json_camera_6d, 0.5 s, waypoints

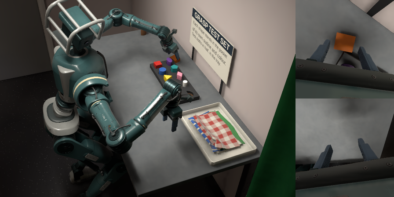R 97 111 1520, -2 74 67, 49 59 -64, 65. L 161 -273 2135, 33 51 80, 64 50 -58, 71. Base. Camera 1247, 0 -75 -66
{"right": {"position": [0.097, 0.111, 1.520], "rotation": [0.872, -0.316, 0.373, 0.488, 0.592, -0.641], "gripper": 0.065}, "left": {"position": [0.161, -0.273, 2.135], "rotation": [0.697, -0.699, 0.158, 0.638, 0.505, -0.581], "gripper": 0.071}, "base": [0.000, 0.000, 0.000]}

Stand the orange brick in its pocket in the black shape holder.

{"right": {"position": [0.097, 0.111, 1.520], "rotation": [0.872, -0.316, 0.373, 0.489, 0.592, -0.641], "gripper": 0.065}, "left": {"position": [0.163, -0.252, 2.157], "rotation": [0.697, -0.700, 0.157, 0.638, 0.504, -0.582], "gripper": 0.067}, "base": [0.000, 0.000, 0.000]}
